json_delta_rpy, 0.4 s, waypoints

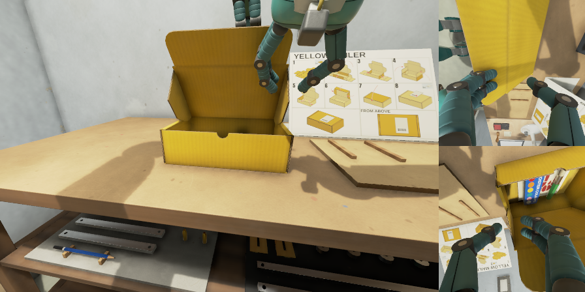R 501 -45 163, 66 2 -75, 9 99 11, 31, tips 0 -25 145, 12 22 147, -12 23 147. L 555 24 240, 0 -14 -99, 100 0 0, 50, tips 0 34 145, 12 -33 147, -12 -33 146. Base. Head 10 20. Camera 188 16 158, 93 16 -34, 17 -99 0

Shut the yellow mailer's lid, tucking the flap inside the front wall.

{"right": {"position": {"x": -7.8, "y": 0.1, "z": 7.2}, "rotation": {"roll": 0.0, "pitch": 0.2, "yaw": 0.0}, "thumb": {"thumb_x": 0.0, "thumb_y": 0.9, "thumb_z": 0.1}, "index": {"index_x": 0.0, "index_y": 0.2, "index_z": 0.0}, "middle": {"middle_x": 0.0, "middle_y": 0.2, "middle_z": -0.1}}, "left": {"position": {"x": 0.1, "y": 0.0, "z": 0.2}, "rotation": {"roll": 0.0, "pitch": -0.1, "yaw": 0.1}, "grip": 0.40, "thumb": {"thumb_x": 0.0, "thumb_y": 0.8, "thumb_z": -0.3}, "index": {"index_x": 0.0, "index_y": -1.9, "index_z": 0.1}, "middle": {"middle_x": 0.0, "middle_y": 0.0, "middle_z": -0.1}}, "base": {"forward": 0.0, "left": 0.1, "turn_left": 0.0}}
